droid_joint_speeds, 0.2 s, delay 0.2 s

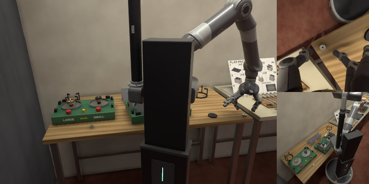R joints 53 50 10 101 -25 35 -131, 446 -388 63, 0 0 -100, 2 100 0, 66, tips 0 -46 176, 30 124 157, 0 43 178, -30 123 159. Torso joints 908. Base. Camera -921 -193 656, 87 35 -36, 36 -93 -3

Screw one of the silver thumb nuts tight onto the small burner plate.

[0.00, 0.03, -0.01, -0.01, 0.00, -0.02, 0.01, 0.63, 0.000, 0.047, 0.000, 0.000, 0.000, 0.000, 0.000, -0.042, 0.000, 0.000, 0.000, 0.000, 0.000, 0.000, 0.000, 0.00]
